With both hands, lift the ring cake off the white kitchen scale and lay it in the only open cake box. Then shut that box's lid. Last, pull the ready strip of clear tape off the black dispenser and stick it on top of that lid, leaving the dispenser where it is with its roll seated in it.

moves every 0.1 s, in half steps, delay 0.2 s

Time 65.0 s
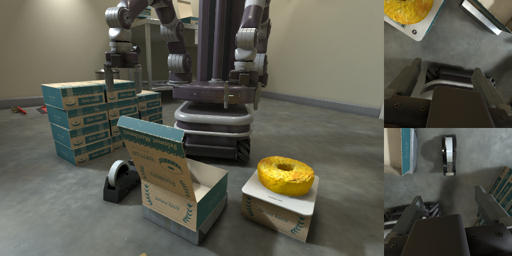C518 R441528436500600500401500516094e466438491 L545541437500600500401500516094e565438485

R566516491498484500500 L530508472498528502500
R585522488498478500500 L540510463496536501500
R599524486498476500500 L547514458496544501500
R603524485496474497500 L551514453496548499500
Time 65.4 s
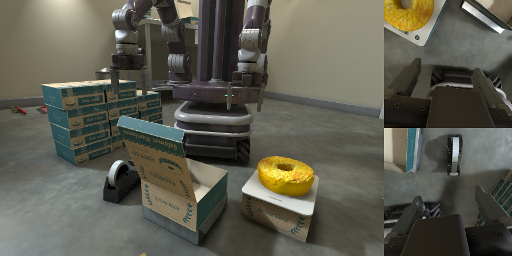C518 R448530435500600499400500509094e469438490 L548542433500600499404500527094e566439483

R607526485496472497500 L554516451494550499500
R607528485498472498500 L554516451494550499500
R607528485498474498500 L554516451494552499500
R605526485496474497500 L554514449494550499500
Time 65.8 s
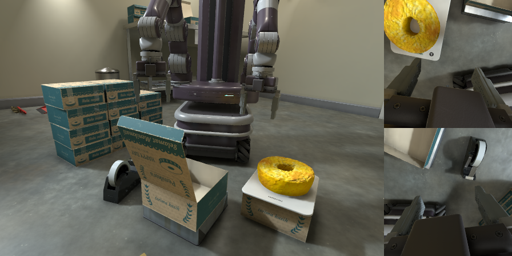C518 R469535431500600497400500491094e478438488 L559545424498600497418500557094e570442477

R605526485496472497500 L554514449494550501500
R605526485496472497500 L556514452496550501500
R605528485499472496500 L554516451496550499500
R608528483499472496500 L554516451494550499500
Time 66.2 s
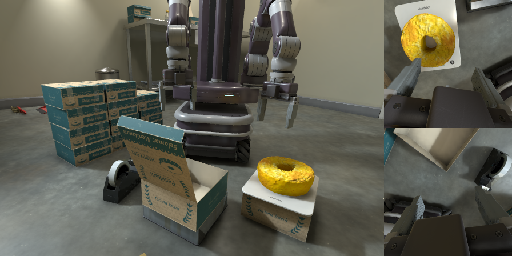C518 R491541428501600496404500472094e488441484 L570549413496600494444502583094e575446469

R608528483496474497500 L554514451494552499500
R607526485496474497500 L554514451494552499500
R605526485496472497500 L552514451494550499500
R608528483496472497500 L552514451494550501500
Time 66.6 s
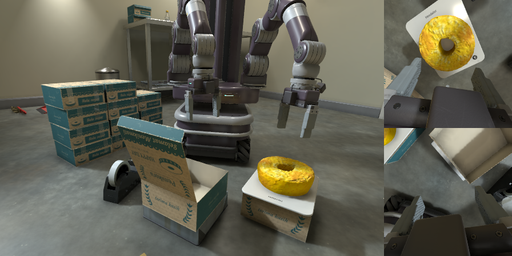C518 R514547424503600496411501454094e498447479 L581552403493600494477505597094e582453462

R606528483497474495500 L551516453494550501500
R605530485497474495500 L547520454494548501500
R597538484496472497500 L538532463494546499500
R587548484496472497500 L526542473494546499500
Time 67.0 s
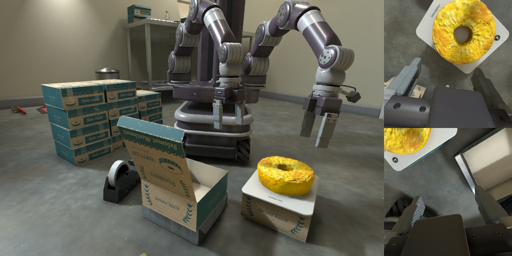C518 R536553421505600495422500437094e510456475 L592556393490599494514508599094e588462454

R567562486498474498500 L512554486494542499500
R551566485497478495500 L501558496496536499500
R532560489496484497500 L496552501496526499500
R517546492496488497500 L493536503498516500500
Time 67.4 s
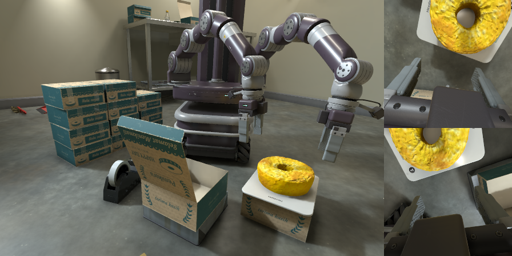C518 R553563417507600495435500424094e521469471 L598565387488599494545511589094e593472449

R507526495 L495516503498508500500
hold
hold
R498496500500500500500
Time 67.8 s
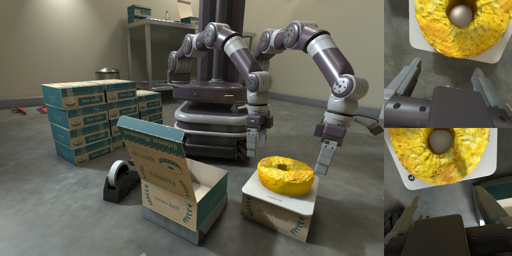C518 R558573415508599494443500418094e524478468 L597573387487599495557512581094e593478447

hold
R500498500
hold
hold
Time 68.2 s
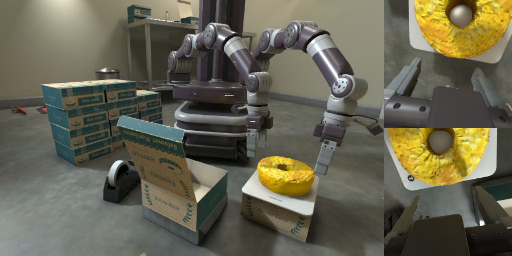C518 R558573415508599494443500418094e524478468 L597573387487599494557512581094e593478447

hold
R500496502 L500496502
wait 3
R498512498 L500514500
R498528498 L500532500
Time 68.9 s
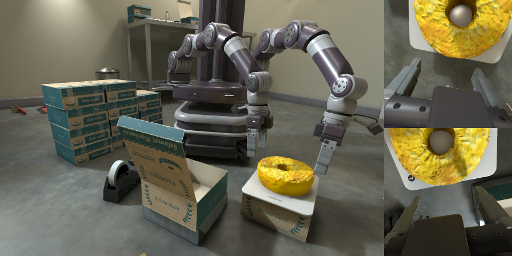C518 R558573415508599494443500418094e524478468 L597573387487599494557512581094e593477447

R501548496 L500552500
R505558497 L498558502
R507564497 L495564503
R509560495498500498495 L493560503498498500495
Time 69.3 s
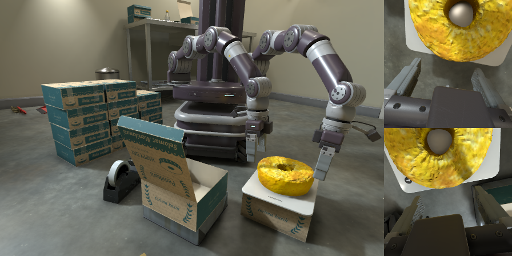C518 R558579415508599494443500418094e524482467 L597579387487599494557512581094e593482446

R514542490 L489542508
R518520486500500500493 L484520512500500500493
R520504489 L482504514
R516500490 L484500512
